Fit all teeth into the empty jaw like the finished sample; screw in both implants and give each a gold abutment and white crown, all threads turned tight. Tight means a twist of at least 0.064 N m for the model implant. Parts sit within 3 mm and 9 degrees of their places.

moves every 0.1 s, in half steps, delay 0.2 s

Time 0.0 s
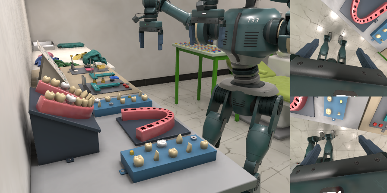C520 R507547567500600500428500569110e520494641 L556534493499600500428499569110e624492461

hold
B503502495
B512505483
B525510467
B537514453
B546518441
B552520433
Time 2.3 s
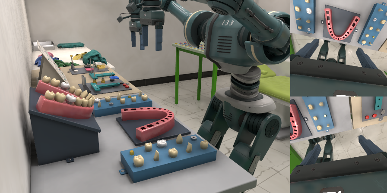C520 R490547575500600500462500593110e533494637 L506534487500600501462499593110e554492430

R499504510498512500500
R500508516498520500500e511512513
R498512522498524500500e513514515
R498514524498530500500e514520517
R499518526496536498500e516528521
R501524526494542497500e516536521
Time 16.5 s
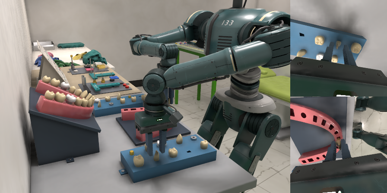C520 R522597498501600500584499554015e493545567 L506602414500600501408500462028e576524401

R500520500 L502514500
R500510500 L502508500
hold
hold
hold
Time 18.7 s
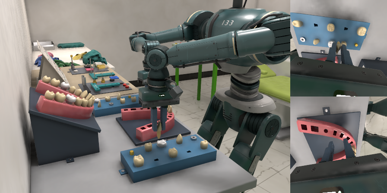C520 R499592506501600500587499549028e491540580 L510585431499600500403499476015e578515401

R377500540500506502500 L531502630502520498500
R377500542500508500500 L531502630502520500500e447488535
R377500542500508500500 L531500630502518500500
R383500539500506502500 L530500624500518500500
R393502534500506502500 L527500616500520500500
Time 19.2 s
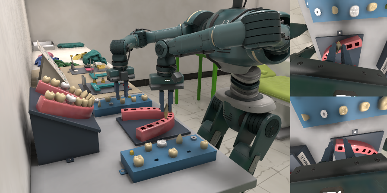C520 R466592517502600500590499543028e492538587 L518585466499600501400499494015e566512409

R410506529500508502500 L524500598502520500500
R436512520500508502500 L519500574502520500500
R463512512 L512500545502516500500
R484508504502502502500 L504500520
hold
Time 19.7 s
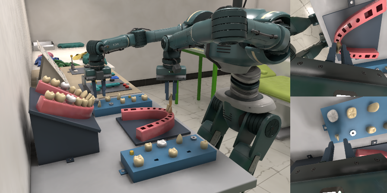C520 R445594525501600499593499537028e491537584 L524585489499600501401499512015e553512421

hold
hold
R504514498498500500500 L500522500
R506528495 L500544500e492516505
R504538496 L500554500
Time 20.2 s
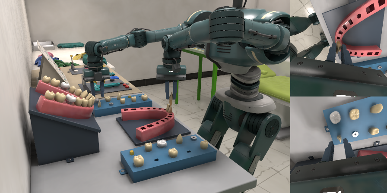C520 R445595525501600500593500537028e491538583 L524587489499600501401499512015e552513421

R502536498 L500552500
R500532500 L500546500
R500524500500500502500 L500536500
R500518500 L500524500
R500510500 L500514500
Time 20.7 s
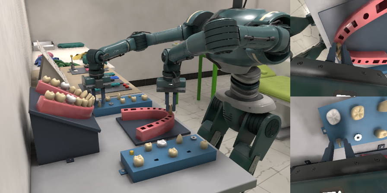C520 R446604524500600499593500537028e492542582 L524600490499600501401499512015e550519423

L500506500
hold
R500500500
hold
R500500500500500500482 L500500500500500498517
hold
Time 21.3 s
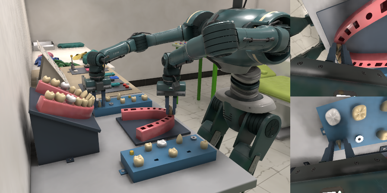C520 R446606524500600500593500537028e492542582 L524601490499600501401499512015e550520423

hold
hold
R500498500 L500498500
R500488500 L500488500
R500478500 L500476500
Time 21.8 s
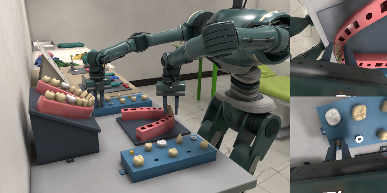C520 R446606524500600500593500537015e492542582 L524601490500600501401500512032e550520423

R500466500 L500462500
R502456500 L500456496
R512436497500492500500 L502468476500492500500
R527424491500484498500 L504484453500484500500
R564438480500480498500 L504494433500480500500
